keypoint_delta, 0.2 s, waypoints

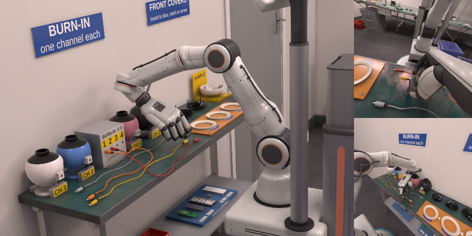R -42 701 1909, 26 92 30, 76 0 -65, 8, tips 24 46 154, 25 88 157, 9 62 105, -14 57 93, -30 55 85. Base. Camera 1537, -2 31 95, 100 7 0

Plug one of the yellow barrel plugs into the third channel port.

R500503502494501502501501496t500500500i500500500m500500500r500500500l500500500 B500500500
